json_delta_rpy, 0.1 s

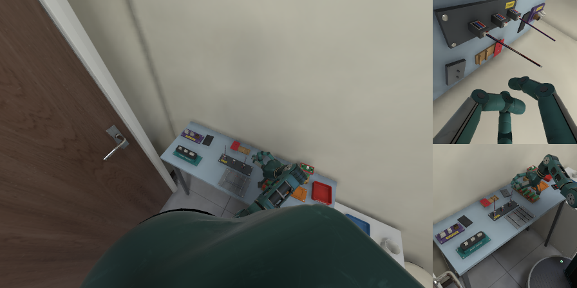R 303 -445 129, 91 -14 -40, 40 -2 92, 19, tips 0 22 123, 13 8 152, -14 8 153. Base. Head -35 55. Camera 89 -41 824, 47 -33 -82, -57 -82 0

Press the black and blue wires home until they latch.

{"arm": {"position": {"x": -0.7, "y": 0.9, "z": -9.0}, "rotation": {"roll": 0.2, "pitch": 0.6, "yaw": 4.2}}}
